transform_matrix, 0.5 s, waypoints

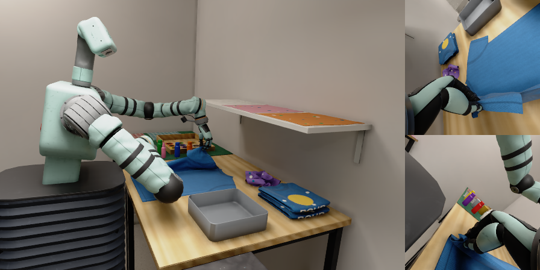R 266 117 827, -1 31 -95, 16 94 30, 0, tips 12 30 105, 18 41 105, 4 44 107. L 576 103 904, -1 36 -93, -44 83 33, 0, tips 14 -32 106, 18 -44 106, 5 -41 104. Base. Camera 90 -1040 1242, 38 90 -22, 92 -38 4
right matrix: -0.987 0.162 -0.009 0.266 0.152 0.939 0.309 0.117 0.059 0.304 -0.951 0.827; gripper: 0.000; thumb: 0.012 0.030 0.105; index: 0.018 0.041 0.105; middle: 0.004 0.044 0.107
left matrix: -0.897 -0.443 -0.009 0.576 -0.415 0.834 0.363 0.103 -0.153 0.330 -0.932 0.904; gripper: 0.000; thumb: 0.014 -0.032 0.106; index: 0.018 -0.044 0.106; middle: 0.005 -0.041 0.104
base: 0.000 0.000 0.000

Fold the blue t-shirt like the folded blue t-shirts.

right matrix: -0.987 0.161 -0.008 0.266 0.155 0.962 0.226 0.134 0.044 0.222 -0.974 0.825; thumb: 0.018 0.065 0.086; index: 0.014 0.018 0.091; middle: 0.004 0.029 0.098
left matrix: -0.875 -0.483 -0.010 0.574 -0.473 0.853 0.222 0.148 -0.099 0.200 -0.975 0.901; thumb: 0.018 -0.069 0.086; index: 0.016 -0.021 0.093; middle: 0.004 -0.033 0.100
base: 0.001 0.000 -0.001
